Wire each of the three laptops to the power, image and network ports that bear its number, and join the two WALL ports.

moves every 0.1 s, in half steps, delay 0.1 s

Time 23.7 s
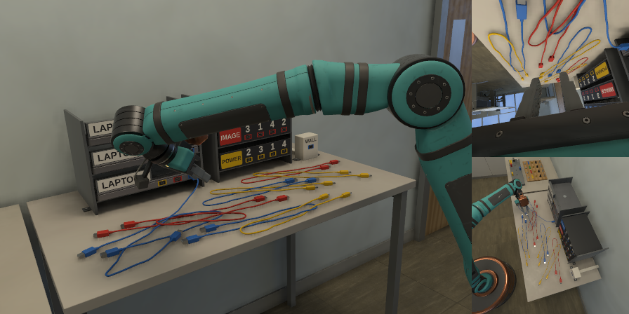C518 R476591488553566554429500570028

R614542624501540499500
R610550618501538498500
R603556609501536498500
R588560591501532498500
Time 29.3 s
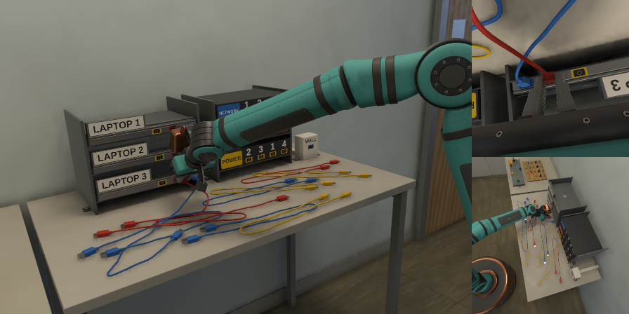C518 R454608533459564565415500447016

hold
R500504504497500498500
R496510510492498497500
R494510513
R493506515494500498500
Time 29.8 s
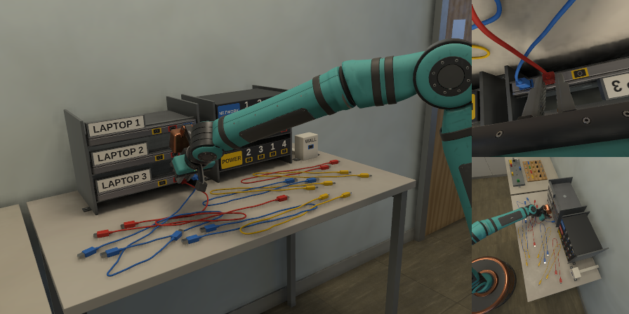C518 R453609534459566564416500446016

R493500515498500499500
R492498516
R491498518
R491496518
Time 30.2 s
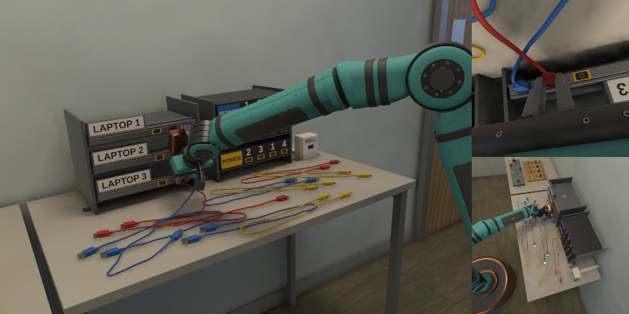C518 R452610537460568562416499446016

R489498521
R487498525
hold
hold
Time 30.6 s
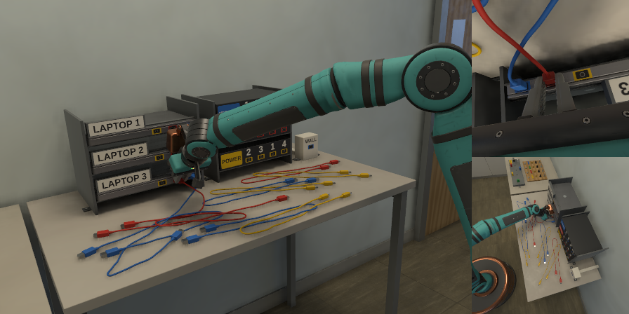C518 R451610538460569561416499446016

R495498508
R499498502
R501498498
R504496498
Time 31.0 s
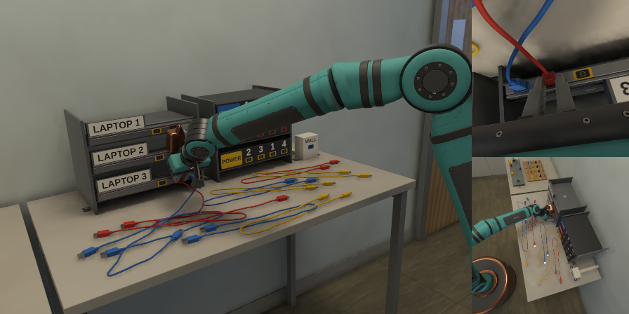C518 R451610539460568561416499446016

R504496498
hold
hold
R503496499500500500512
hold
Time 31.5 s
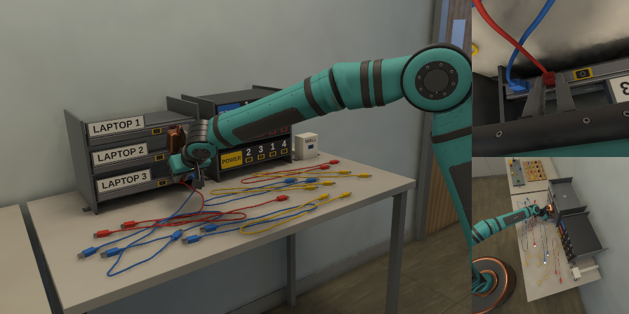C518 R451610539460567562416499446016

hold
hold
R508492495
R513486491
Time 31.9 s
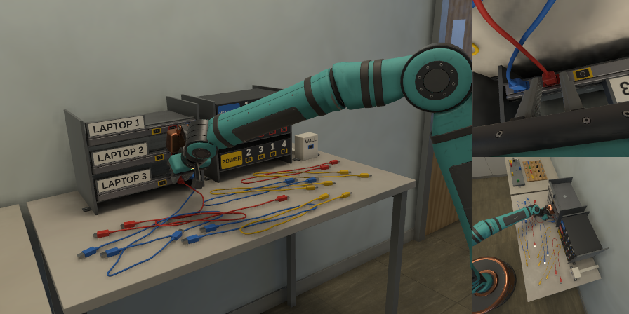C518 R451610539460568562416499446028

R532476487502500501500
R554468487503500502500
R571468493505500503500
R576474504505502503500
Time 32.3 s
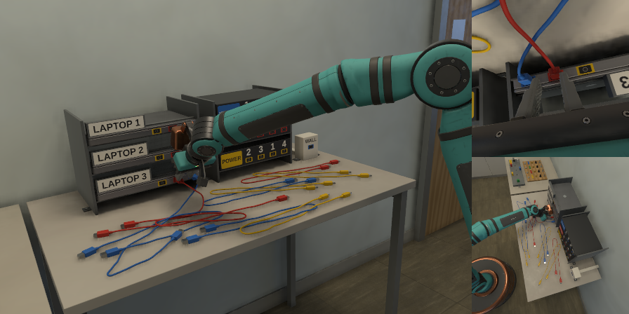C518 R456607537459567562416499446028

R562486514506502502500
R537498519
R515504517
hold
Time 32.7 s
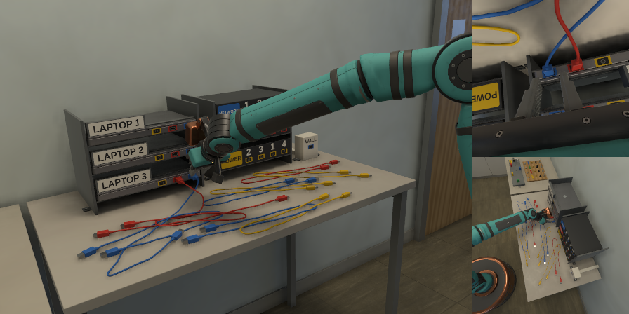C518 R465605539459564565416500446028

hold
hold
hold
R494508513
R487518525
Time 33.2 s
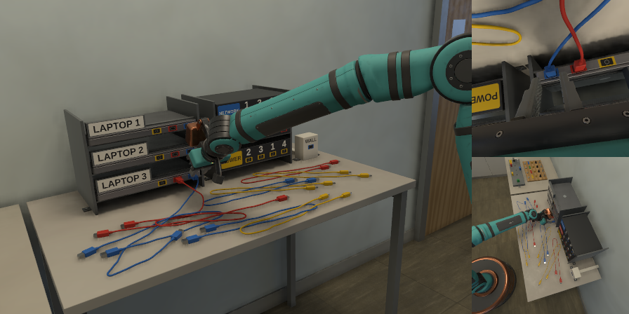C518 R464606540459564565415500447028

R482526531
R485522528
R492512516
hold
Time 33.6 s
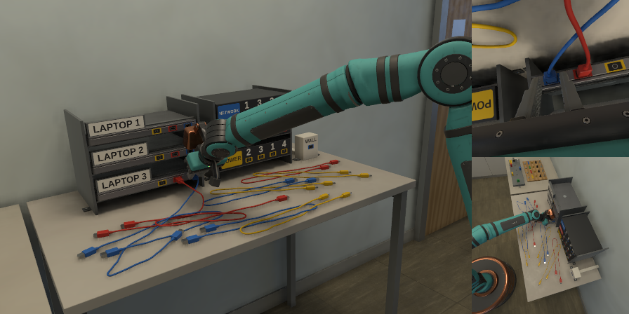C518 R462610545459565565415500447028

hold
hold
R501496498499500502472
hold
hold
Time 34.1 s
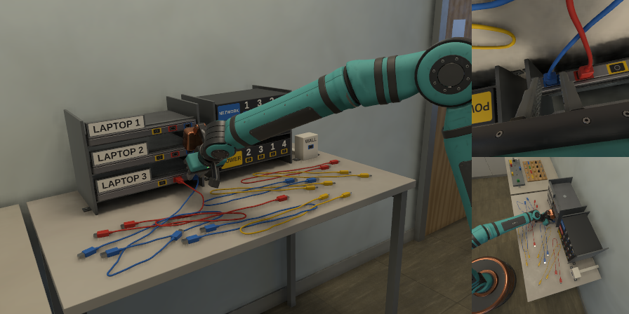C518 R461610545459564565415500447024

R503496499
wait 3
R501496503
R498496506
R495496511
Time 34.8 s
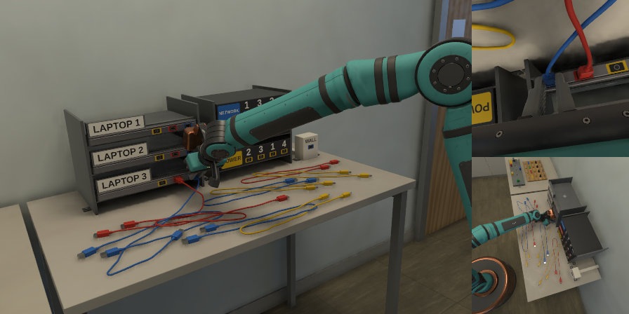C518 R461610545459565564415499447016

R493496515
hold
hold
R496496507
